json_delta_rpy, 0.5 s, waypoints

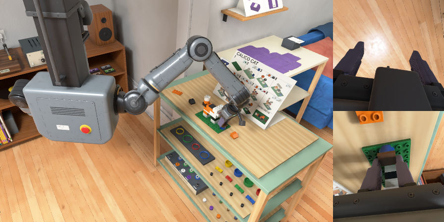R 234 -672 835, 27 22 -94, -64 76 -1, 31. L 535 173 602, 0 0 -100, 0 -100 0, 94. Base. Camera -851 -429 1755, 78 5 -62, 8 -100 2

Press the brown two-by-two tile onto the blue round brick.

{"right": {"rotation": {"roll": 0.6, "pitch": 0.2, "yaw": 0.0}, "grip": 0.47}, "left": {"position": {"x": -1.0, "y": 2.2, "z": 1.1}, "rotation": {"roll": 0.1, "pitch": 0.0, "yaw": 0.0}}, "base": {"forward": 0.2, "left": 0.2, "turn_left": 0.0}}
